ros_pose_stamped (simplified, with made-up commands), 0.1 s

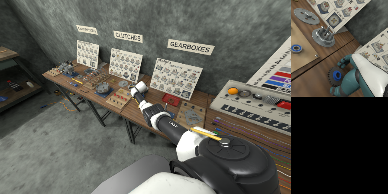R 663 -335 18, 0 0 -100, 80 -60 0, 66, tips 15 6 125, 24 87 126, 6 87 125, -10 40 66, -22 39 59. Base. Head -29 46. Camera 65 -42 688, 61 -33 -72, -48 -88 0
pose: {position: {x: 0.6634, y: -0.3351, z: 0.0182}, orientation: {x: -0.895, y: -0.447, z: 0.001, w: 0.002}}
gripper: {position: 0.0660}
thumb: {thumb_x: 0.0153, thumb_y: 0.0062, thumb_z: 0.1248}
index: {index_x: 0.0240, index_y: 0.0869, index_z: 0.1256}
middle: {middle_x: 0.0062, middle_y: 0.0874, middle_z: 0.1253}
ring: {ring_x: -0.0096, ring_y: 0.0403, ring_z: 0.0657}
little: {little_x: -0.0216, little_y: 0.0395, little_z: 0.0591}
base: {forward: 0.0000, left: 0.0000, turn_left: 0.000}
head: {pan: -0.499, tilt: 0.801}

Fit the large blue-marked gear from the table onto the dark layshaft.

pose: {position: {x: 0.6630, y: -0.3350, z: 0.0114}, orientation: {x: -0.895, y: -0.447, z: 0.001, w: 0.001}}
gripper: {position: 0.0662}
thumb: {thumb_x: 0.0154, thumb_y: 0.0058, thumb_z: 0.1248}
index: {index_x: 0.0239, index_y: 0.0872, index_z: 0.1256}
middle: {middle_x: 0.0062, middle_y: 0.0877, middle_z: 0.1254}
ring: {ring_x: -0.0097, ring_y: 0.0402, ring_z: 0.0653}
little: {little_x: -0.0213, little_y: 0.0394, little_z: 0.0586}
base: {forward: 0.0002, left: -0.0001, turn_left: 0.000}
